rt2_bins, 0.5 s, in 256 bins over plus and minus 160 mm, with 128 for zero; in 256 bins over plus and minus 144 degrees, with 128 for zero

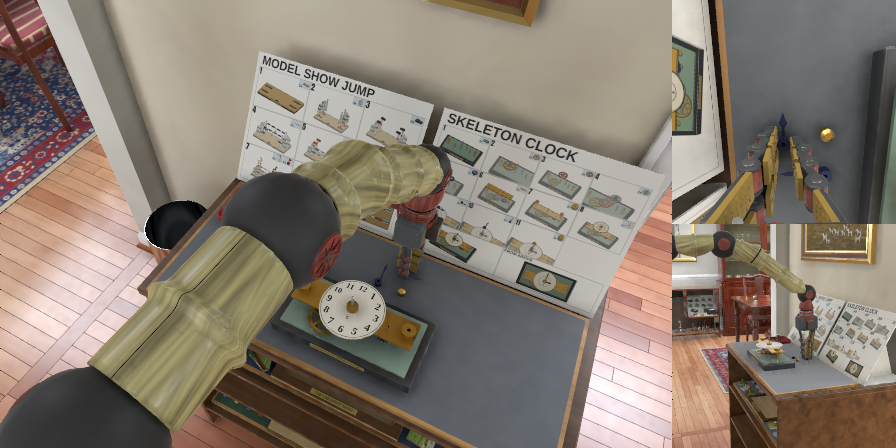R 806 -100 37, 1 0 -100, -100 -1 -1, 14. Base. Camera 200 -225 895, 58 27 -77, 44 -90 1

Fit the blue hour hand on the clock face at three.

0 103 135 186 128 128 128 239 128 128 128
